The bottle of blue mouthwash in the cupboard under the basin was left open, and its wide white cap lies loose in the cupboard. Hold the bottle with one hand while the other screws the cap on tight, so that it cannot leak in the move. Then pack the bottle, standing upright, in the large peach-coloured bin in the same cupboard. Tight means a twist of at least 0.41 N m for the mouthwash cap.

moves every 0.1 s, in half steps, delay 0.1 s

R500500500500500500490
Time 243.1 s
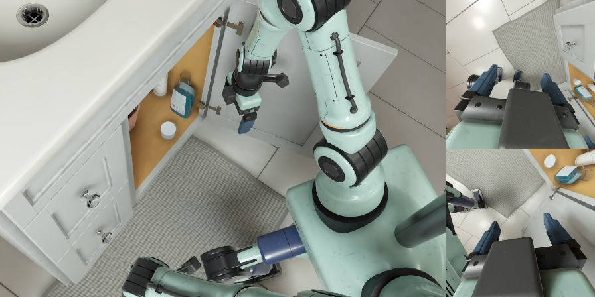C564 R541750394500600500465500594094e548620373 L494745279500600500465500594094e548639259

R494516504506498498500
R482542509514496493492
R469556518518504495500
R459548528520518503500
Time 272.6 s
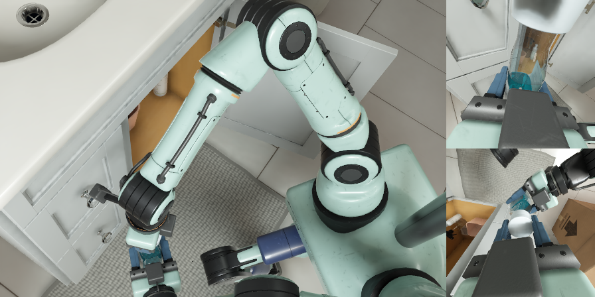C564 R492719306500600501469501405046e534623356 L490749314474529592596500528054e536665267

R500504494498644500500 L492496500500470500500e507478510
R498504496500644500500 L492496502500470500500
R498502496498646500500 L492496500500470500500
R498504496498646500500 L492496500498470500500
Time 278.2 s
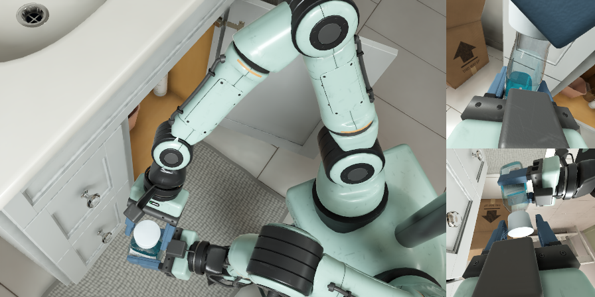C564 R492721305483586451594499465062e546615358 L484749309407529522523500597053e542658283

R498498496459494516500
R496498494455494516500
R496496494453492518500
R494496494451492517500
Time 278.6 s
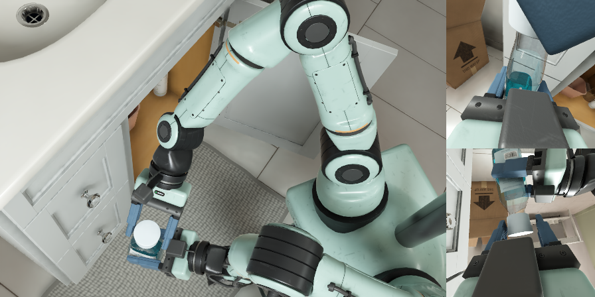C564 R492721305478570432595499468062e543618360 L484749309407529522523500597053e542658283

R494494496451494517500
R496494496451494517500
R496494498451494517500
R498496496451494515500
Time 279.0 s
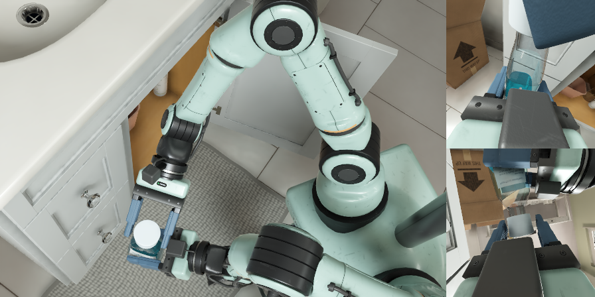C564 R491720304476549416596499472062e537623363 L484749309407529522523500597053e542658283

R500496498451494513500
R500496498457494512500
R500496498468494508500
R500498498480496505500
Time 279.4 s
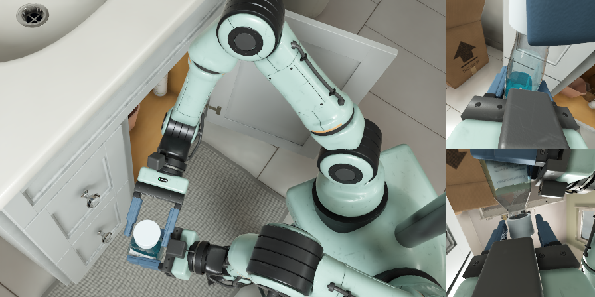C564 R491720304476522405597500476062e526635368 L484749309407529522523500597053e542658283

hold
hold
R500500500500500500494
hold
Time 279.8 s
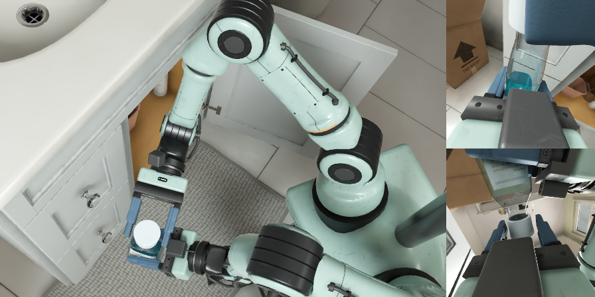C564 R491719304477517404597500477059e525638369 L484749309407529522523500597053e542658283

R500500500500500500494
R500500500500500500494
R500500500500500500494
R500500500500500500494
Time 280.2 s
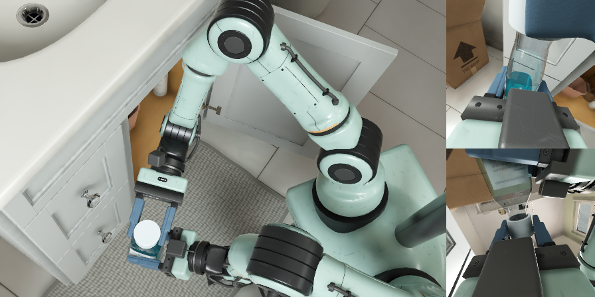C564 R491719304477517404597500477048e525638369 L484749309407529522523500597053e542658283

R500500500500500500494
hold
R500500500500500500494
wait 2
L500498500500500500540
hold
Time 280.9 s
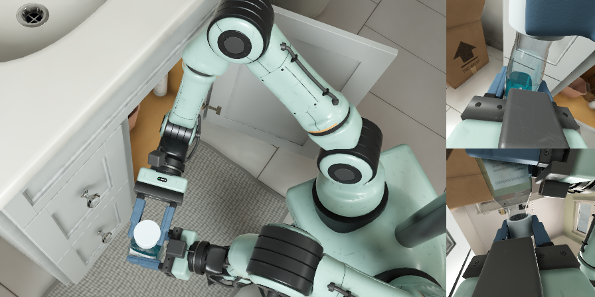C564 R491719304477517404597500477046e525638369 L484749309407529522523500597053e542658283

hold
hold
L514498497
L543488490
